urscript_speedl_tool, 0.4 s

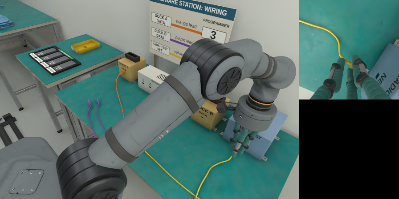R 292 552 398, -5 100 -5, -40 3 91, 18. Base. Camera 611, 0 64 77, 100 0 0

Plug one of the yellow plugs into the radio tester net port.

speedl(in_tool([-0.040, 0.017, 0.000, -0.04, -0.14, -0.02]), a=5)
rq_move(255)
set_base([0.000, 0.000, 0.000])
